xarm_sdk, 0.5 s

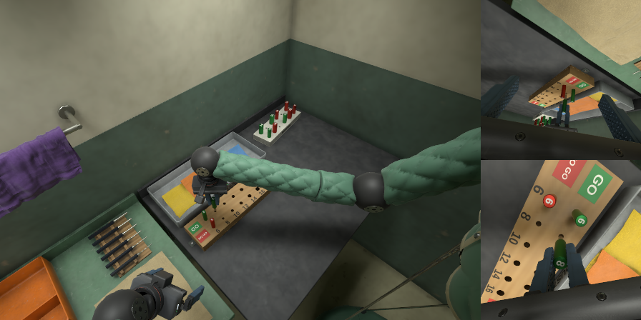R 740 147 99, 0 0 -100, 71 71 0, 16. L 568 395 186, 23 -53 -82, 92 40 0, 110. Base. Camera 291 411 854, 51 -45 -73, -70 -71 -4
right.set_servo_cartesian([740.3, 147.3, 99.1, 179.8, -0.2, 134.8])
right.set_gripper_position(123)
left.set_servo_cartesian([567.6, 394.7, 186.1, -179.7, 35.1, 113.9])
left.set_gripper_position(849)
base.move(0.0, 0.0, 0.0)

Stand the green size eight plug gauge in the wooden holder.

right.set_servo_cartesian([741.0, 147.6, 92.9, 179.9, -0.2, 134.8])
right.set_gripper_position(81)
left.set_servo_cartesian([567.6, 394.8, 186.0, -179.6, 35.1, 113.9])
base.move(0.1, 0.0, 0.0)
